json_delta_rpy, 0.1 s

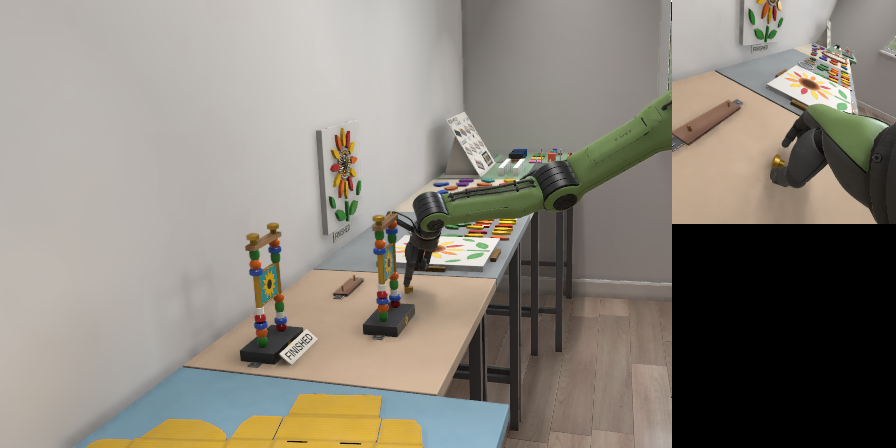R 403 -695 40, 17 -22 -96, -79 -61 0, 22, tips 15 21 124, 15 73 125, 6 43 74, -10 40 66. Base. Camera 1554 459 554, -62 -76 -22, -77 64 -6

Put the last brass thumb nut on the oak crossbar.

{"arm": {"position": {"x": 0.4, "y": -0.9, "z": -5.0}, "rotation": {"roll": 0.5, "pitch": 0.5, "yaw": 1.0}}}
